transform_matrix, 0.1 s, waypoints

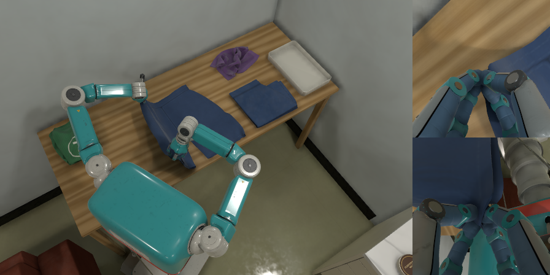R 295 79 989, -34 17 -92, -90 -34 27, 6, tips 0 -13 119, 5 0 122, 0 6 124, -9 0 122. L 509 460 914, 30 39 -87, 92 -37 15, 0, tips 0 6 122, 3 0 125, 0 -6 125, -10 0 119. Base. Camera -158 -381 2351, 40 25 -88, 54 -84 0
right matrix: 0.271 -0.899 -0.344 0.295 -0.924 -0.342 0.168 0.079 -0.269 0.272 -0.924 0.989; gripper: 0.006; thumb: 0.000 -0.013 0.119; index: 0.005 0.000 0.122; middle: 0.000 0.006 0.124; ring: -0.009 0.000 0.122
left matrix: 0.268 0.916 0.300 0.509 0.843 -0.373 0.387 0.460 0.466 0.149 -0.872 0.914; gripper: 0.000; thumb: 0.000 0.006 0.122; index: 0.003 0.000 0.125; middle: 0.000 -0.006 0.125; ring: -0.010 0.000 0.119
base: 0.000 0.000 0.000

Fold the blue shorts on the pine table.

right matrix: 0.270 -0.900 -0.343 0.304 -0.925 -0.341 0.167 0.075 -0.267 0.273 -0.924 0.991; gripper: 0.000; thumb: 0.000 0.010 0.101; index: -0.034 0.000 0.077; middle: 0.000 -0.035 0.073; ring: 0.031 0.000 0.078
left matrix: 0.267 0.916 0.300 0.514 0.843 -0.373 0.387 0.458 0.466 0.149 -0.872 0.915; thumb: 0.000 -0.025 0.094; index: -0.040 0.000 0.071; middle: 0.000 0.038 0.071; ring: 0.025 0.000 0.085
base: 0.001 0.000 0.000
